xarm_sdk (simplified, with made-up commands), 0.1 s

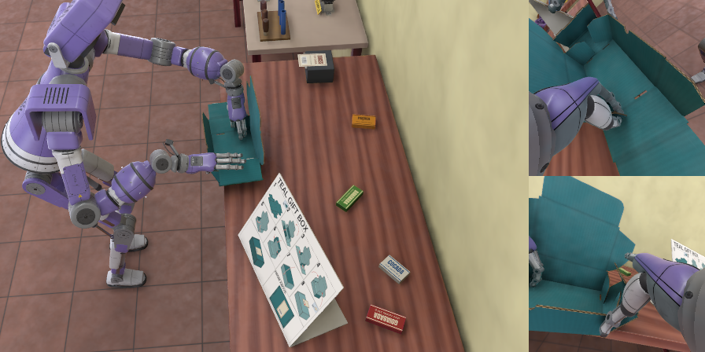R 513 -161 871, 54 23 -81, 84 -19 50, 96, tips 14 -14 121, 27 143 98, 4 153 102, -18 145 97. L 569 104 810, 1 25 -97, -9 97 25, 27, tips 12 -44 123, 22 -55 124, 3 -117 121, -13 -107 121. Base. Camera 593 -1410 2399, 3 62 -79, 100 -8 -2
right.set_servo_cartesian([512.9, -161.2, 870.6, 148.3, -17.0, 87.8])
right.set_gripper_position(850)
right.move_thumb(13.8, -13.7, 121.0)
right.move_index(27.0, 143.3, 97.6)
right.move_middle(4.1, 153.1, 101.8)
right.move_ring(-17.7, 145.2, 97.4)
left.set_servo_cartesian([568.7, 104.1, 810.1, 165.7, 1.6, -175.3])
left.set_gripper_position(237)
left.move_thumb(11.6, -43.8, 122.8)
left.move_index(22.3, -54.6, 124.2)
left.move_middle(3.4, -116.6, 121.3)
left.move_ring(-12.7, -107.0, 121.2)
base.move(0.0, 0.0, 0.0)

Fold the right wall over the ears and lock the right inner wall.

right.set_servo_cartesian([513.0, -166.4, 865.9, 150.7, -24.3, 81.4])
right.move_thumb(12.8, -16.7, 119.9)
right.move_index(26.8, 146.1, 93.9)
right.move_ring(-17.7, 145.2, 97.3)
left.set_servo_cartesian([566.4, 109.0, 799.6, 162.9, 0.8, -175.5])
left.set_gripper_position(106)
left.move_thumb(12.0, -59.8, 115.7)
left.move_index(20.9, -46.0, 120.8)
left.move_middle(4.9, -105.7, 125.9)
left.move_ring(-12.6, -107.2, 121.1)
